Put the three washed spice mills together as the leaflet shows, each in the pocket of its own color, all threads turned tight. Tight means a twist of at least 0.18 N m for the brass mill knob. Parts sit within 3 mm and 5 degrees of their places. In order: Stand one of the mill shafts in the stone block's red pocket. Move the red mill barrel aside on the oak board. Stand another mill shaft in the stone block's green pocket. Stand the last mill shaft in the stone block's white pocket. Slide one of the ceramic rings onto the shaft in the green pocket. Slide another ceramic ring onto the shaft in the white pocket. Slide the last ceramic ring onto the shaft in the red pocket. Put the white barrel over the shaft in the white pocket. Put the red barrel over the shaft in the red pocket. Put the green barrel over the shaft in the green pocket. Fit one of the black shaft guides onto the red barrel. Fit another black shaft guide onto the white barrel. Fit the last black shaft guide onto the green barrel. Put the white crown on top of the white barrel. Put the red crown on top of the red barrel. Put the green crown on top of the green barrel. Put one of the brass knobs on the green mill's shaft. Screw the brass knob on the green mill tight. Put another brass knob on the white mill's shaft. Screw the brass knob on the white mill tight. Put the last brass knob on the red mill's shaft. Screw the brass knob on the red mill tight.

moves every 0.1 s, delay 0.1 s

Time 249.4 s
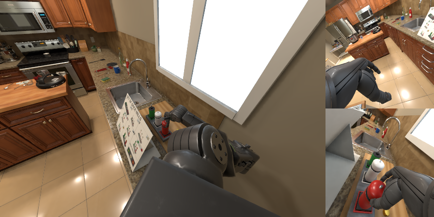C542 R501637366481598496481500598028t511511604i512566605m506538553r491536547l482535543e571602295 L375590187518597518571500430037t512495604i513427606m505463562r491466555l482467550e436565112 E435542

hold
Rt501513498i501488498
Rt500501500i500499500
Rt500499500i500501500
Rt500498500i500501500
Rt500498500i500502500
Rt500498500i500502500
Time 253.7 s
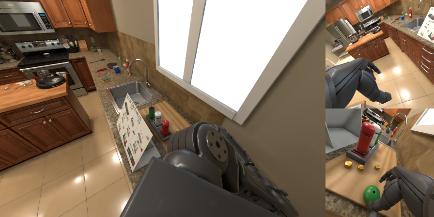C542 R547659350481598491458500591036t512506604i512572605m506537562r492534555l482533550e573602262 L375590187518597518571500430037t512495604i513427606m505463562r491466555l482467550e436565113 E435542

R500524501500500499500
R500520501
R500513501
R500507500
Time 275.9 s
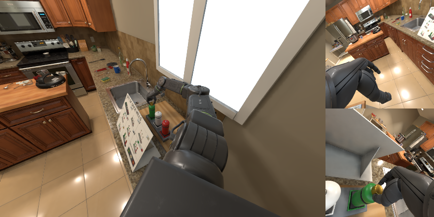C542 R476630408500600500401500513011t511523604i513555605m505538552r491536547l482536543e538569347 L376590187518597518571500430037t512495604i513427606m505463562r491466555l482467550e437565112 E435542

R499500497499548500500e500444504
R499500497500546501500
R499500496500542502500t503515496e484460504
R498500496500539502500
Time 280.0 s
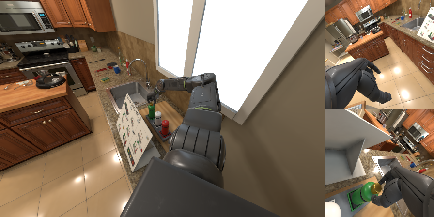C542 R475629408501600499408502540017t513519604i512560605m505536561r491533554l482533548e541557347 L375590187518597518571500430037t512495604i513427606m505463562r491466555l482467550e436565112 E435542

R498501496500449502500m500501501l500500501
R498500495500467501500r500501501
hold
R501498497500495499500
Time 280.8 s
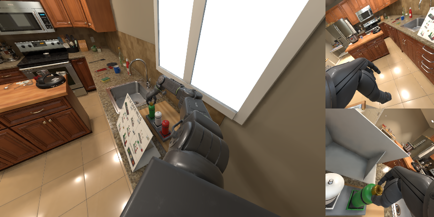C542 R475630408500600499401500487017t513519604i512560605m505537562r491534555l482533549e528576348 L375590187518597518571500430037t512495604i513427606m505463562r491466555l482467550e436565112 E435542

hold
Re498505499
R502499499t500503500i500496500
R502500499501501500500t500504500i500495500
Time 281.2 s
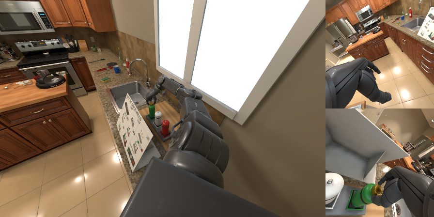C542 R475630408500600499401500487017t513519604i512560605m505537562r491534555l482533549e529576347 L375590187518597518571500430037t512495604i513427606m505463562r491466555l482467550e436565112 E435542

R502500499501503500500i500495500
R501500499500504500500t500503500i500495500
R502499499500511500500t500501501i500499500e514501497
R503499500500528499500t500504499i501494498
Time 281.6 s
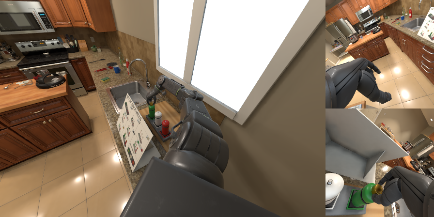C542 R475630408500600500400500490012t512522604i512556606m505537562r491534555l482533549e530577347 L375590187518597518571500430037t512495604i513427606m505463562r491466555l482467550e436565112 E435542

R503500500500546499500t501510497i502489496m500500498r500500498l501501498
R502499499500556500500t502515495i503484495m500500497e545469493
R499499496500560501500i502486496r500500497
R497499495501559502500m500500497l500500498
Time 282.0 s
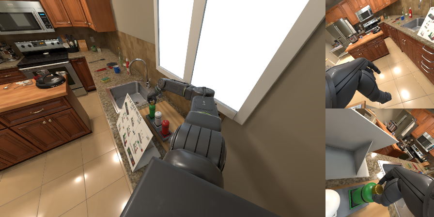C542 R476630409502600500407502537010t512523604i514555605m506537560r491534554l482533548e541572345 L375590187518597518571500430037t512495604i513427606m505463562r491466555l482467550e436565112 E435542

R495500495501558502500r500500498
R495499496501558502500m500500497r500500498l500500498
R498498499501562502500e473454514
R501498501501566501500t503514496m500500497r500500498l500501498e452439518
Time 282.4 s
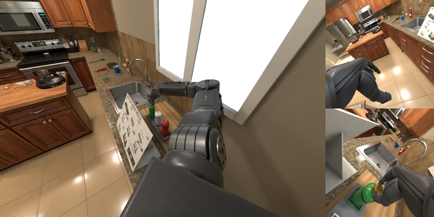C542 R475630407502600499448502585010t512523604i513555605m506537557r492534551l482533546e545563346 L375590187518597518571500430037t512495604i513427606m505463562r491466555l482467550e436565112 E435542

R502498501502570500500
R500499499502573500500m500500498r500501498l500501498
R498499498501575500500e414472508
R498500497501573500500m500501498r500501498e411483501
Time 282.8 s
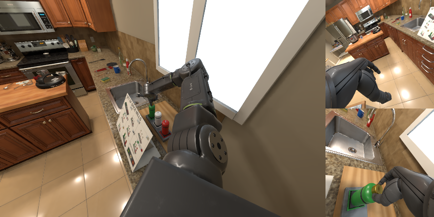C542 R476630408500600499521501598010t513523604i513555605m506537554r492534549l482535544e528545351 L375590187518597518571500430037t512495604i513427606m505463562r491466555l482467550e436565112 E435542

R498499497501555500500
R499499497501533499500
hold
hold
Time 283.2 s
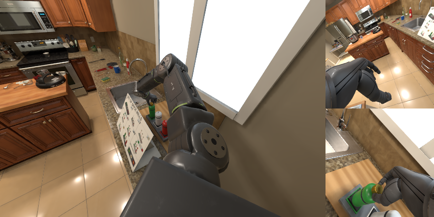C542 R476630408500600501571499571011t513523604i513555605m506538553r492535548l482535543e507541351 L376590187518597518571500430037t512495604i513427606m505463562r491466555l482467550e437565112 E435542

hold
hold
hold
hold
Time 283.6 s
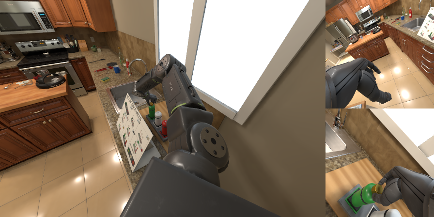C542 R475630408501600500572499569011t513523604i513555605m506538552r492535548l482535543e505541351 L376590187518597518571500430037t512495604i513427606m505463562r491466555l482467550e436565112 E435542

Re503502500
hold
R501499499t501508498i501492498e505505501
R501498499499499501500t500501500i500499500e505503501
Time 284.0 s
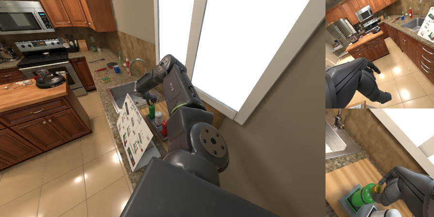C542 R475630408501600500572499569011t513523604i513555605m506538552r492535548l482535543e506542351 L376590187518597518571500430037t512495604i513427606m505463562r491466555l482467550e437565112 E435542

R501498499499488501500t500499500i500501500e512498501
R501498500500467501500t500498500i500501500
R501498500500447500500t500498500i500501500
R501498499500433501500t500498500i500502500
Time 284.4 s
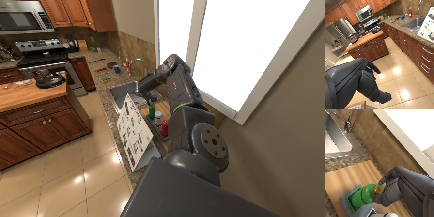C542 R476630408500600500558500581014t513521604i513557605m506538552r492535548l482535543e510541351 L376590187518597518571500430037t512495604i513427606m505463562r491466555l482467550e437565112 E435542

R502499498500427501500t500498500e571514495
R501500497500425501500e565518492
R499502496500429501500
R498502496501439501500m500499503r500500502l500499502
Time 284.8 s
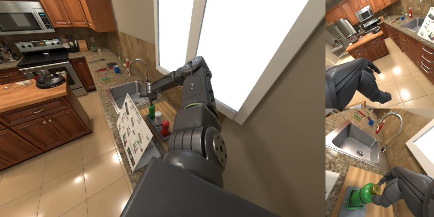C542 R476629408501600498484502599017t513519604i513559605m506538552r492535548l482535543e530543350 L375590187518597518571500430037t512495604i513427606m505463562r491466555l482467550e436565112 E435542

R499501498501450501500i500501500m500500505r500498503l500499503e507494497
R501498501502458501500m500500505
R502497503502460501500m500499503r500500502
R502497501502457501500m500499502r500501503l501499502
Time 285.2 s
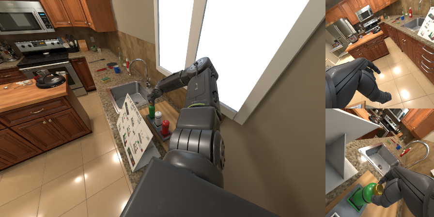C542 R476630407501600499434502575018t513519604i512560605m506538557r492533551l482534546e536544349 L375590187518597518571500430037t512495604i513427606m505463562r491466555l482467550e437565112 E435542

R501498499500453501500m500499503l501499502
R500499498500448501500m500500503r500501503l501499502
R499499499500442501500m500500503r500500502
R498500498500442501500l500500502
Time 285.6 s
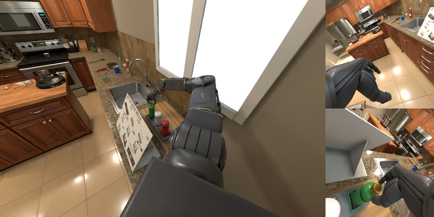C542 R475629408501600499406501533017t513519604i513560605m506536561r492534554l482533548e540559347 L375590187518597518571500430037t512495604i513427606m505463562r491466555l482467550e436565112 E435542

R497501496500456501500
R497500494r500500501
hold
hold
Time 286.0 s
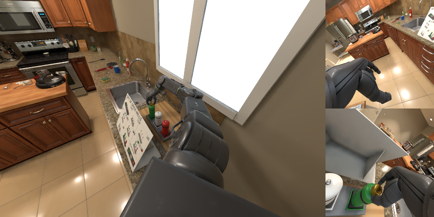C542 R475630408500600499401500488017t513519604i513560605m506536562r492534555l482533550e530575347 L376590187518597518571500430037t512495604i513427606m505463562r491466555l482467550e437565112 E435542

hold
R502499499500500500500
hold
hold
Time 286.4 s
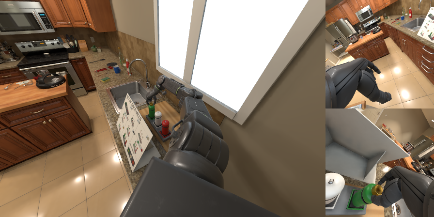C542 R475630408500600500401500487017t513519604i513560605m506536562r492534555l482533550e529575348 L375590187518597518571500430037t512495604i513427606m505463562r491466555l482467550e436565112 E435542

Ri500499500e497508498
R502499499500501500500t499504500i500494500
R502499499501502500500
R502499499501504500500i500494500
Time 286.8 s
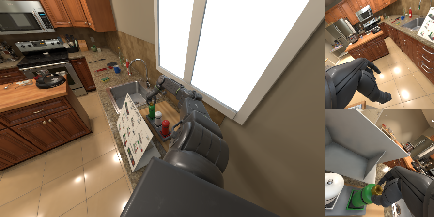C542 R475630408500600499401500488014t513520604i513557606m506536562r492534555l482533550e529577347 L376590187518597518571500430037t512495604i513427606m505463562r491466555l482467550e436565112 E435542

R502499499500508500500t500504500i500499499
R503499500500525500500t501504499i501493498
R503500500500542500500t501510497i502488496m500500498r500500498l500500498
R502499499500555500500t502514496i503483495m500500497l501500498e546472493
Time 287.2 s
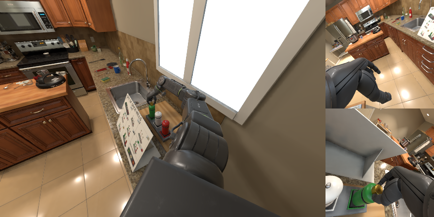C542 R476630408501600500400501503011t512522604i513555605m506536562r492534555l482533550e532576346 L376590187518597518571500430037t512495604i513427606m505463562r491466555l482467550e437565112 E435542

R500499497500559501500t502515496r500500497e536467495
R497499495500560501500m500500497l501501498
R496500496500559502500i501486496r500500498
R495500496501559502500m500500497r500500498l500500498
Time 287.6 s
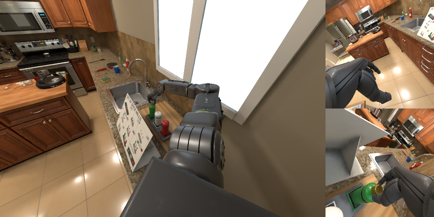C542 R476630408502600499422502563010t512522604i514554605m506536558r492534552l483533547e545567345 L375590187518597518571500430037t512495604i513427606m505463562r491466555l482467550e436565112 E435542

R498499499501561502500
R501498500502563501500t503514496i502485495m500500497r500500498l500500498e455437519
R503498501501566501500
R502499500501570500500m500500498r500500498l500501498
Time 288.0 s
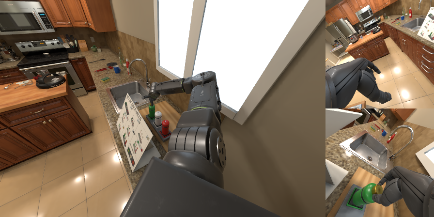C542 R476630408500600499477501597010t512523604i513554605m506537555r492534550l482533545e541556348 L375590187518597518571500430037t512495604i513427606m505463562r491466555l482467550e436565112 E435542

R498499499501573500500
R498500498501575499500e411482503
R498500497500562499500m500501499r500501499l500501499e425491498
R498499496500540500500
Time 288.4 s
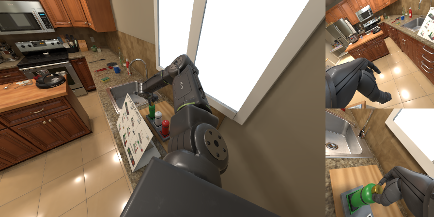C542 R476630408500600500553500585010t513523604i513554605m506537554r492534549l482534544e517542352 L376590187518597518571500430037t512495604i513427606m505463562r491466555l482467550e437565112 E435542

hold
hold
Rr499501499
hold
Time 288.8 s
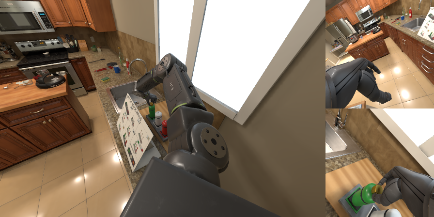C542 R476630407500600500572500569011t513523604i513554605m506538553r492535548l482535543e506541351 L376590186518597518571500430037t512495604i513427606m505463562r491466555l482467550e437565112 E435542

hold
hold
Re503504501
R501499499e506507502
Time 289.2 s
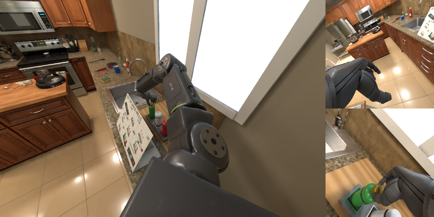C542 R475630408500600500572500569011t513523604i513554605m506538553r491536547l482535543e505541351 L376590187518597518571500430037t512495604i513427606m505463562r491466555l482467550e437565112 E435542

Rt502510497i502490497e507508502
R502499499500499500500t500503499i500497499
R501499499500493500500t500499500i500501500
R501499500500474500500t500499500i500501500
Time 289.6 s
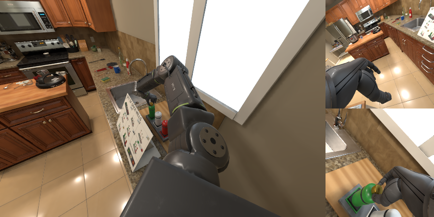C542 R475630408500600500572500570012t513522604i513555605m506538553r491536547l482535543e507543351 L376590187518597518571500430037t512495604i513427606m505463562r491466555l482467550e436565112 E435542

R501499500500453500500t500498500i500501500
R502499499500436500500t500497500i500502500
R502499498500429501500
R502499497500429501500t500498500
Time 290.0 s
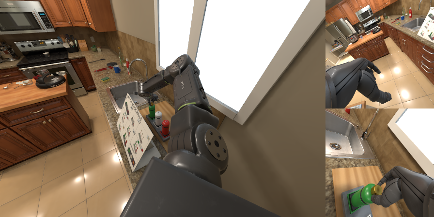C542 R476629408501600499530500595016t513519604i512557605m506538553r491536547l482535543e519542351 L376590187518597518571500430037t512495604i513427606m505463562r491466555l482467550e437565112 E435542

R500500497500432501500t500499500i500502500m500500502r500500501l500500501e574565483
R498502497501435501500t500501500m500500505r500500503l500499503
R498502498501437501500t500501500m500499506r500499503l500499502
R500501499501438501500
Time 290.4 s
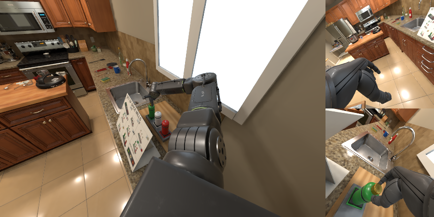C542 R475630407501600498458502591018t513518604i512560605m506537556r491535549l482534545e541557347 L375590187518597518571500430037t512495604i513427606m505463562r491466555l482467550e436565112 E435542

R501499501501441501500m499499503r500500502l500500501
R502497502502443502500r500500502
R502497502502443502500m500500501l500500501
R501498501501440502500r500500502l500500501
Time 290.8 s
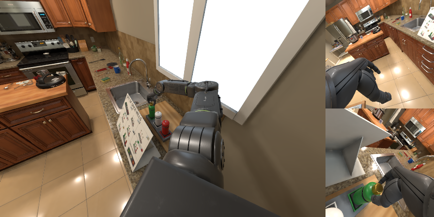C542 R476630408502600499412502547017t513519604i512560605m505536560r491535552l481534546e544565346 L375590187518597518571500430037t512495604i513427606m505463562r491466555l482467550e436565112 E435542

R498499498500441502500m500500501l500500501
R495498496500456502500l500500501
Rr500499501l501500501
hold
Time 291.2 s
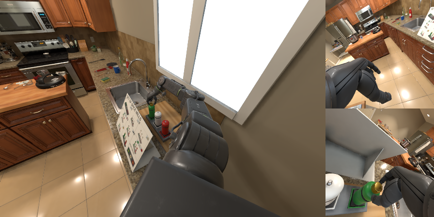C542 R475630408500600499400500492017t513519604i512561605m505536561r491535553l481534547e531577346 L375590187518597518571500430037t512495604i513427606m505463562r491466555l482467550e436565112 E435542

Rl500500501
Rm500501501r500500501l500500501
hold
Rr500500501l500500501e501494502
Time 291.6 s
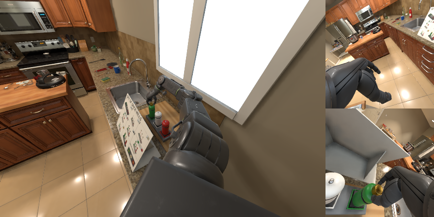C542 R475630408500600500401500487017t513519604i512560605m505536561r491534554l482534548e528577347 L376590187518597518571500430037t512495604i513427606m505463562r491466555l482467550e436565112 E435542

Rm500500501r500500501e502488504
Re503483505
Re502481506
hold
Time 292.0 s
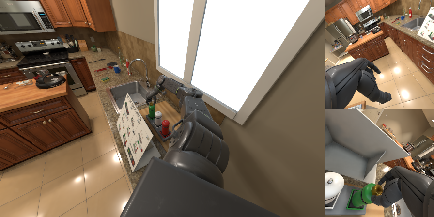C542 R475630408500600500401500487017t513519604i512560605m505536562r491534555l481534549e529574348 L375590187518597518571500430037t512495604i513427606m505463562r491466555l482467550e436565112 E435542

Rl501499500e500485504
Re499486504
Rl501499501
Rt500501500i500497500e499488502
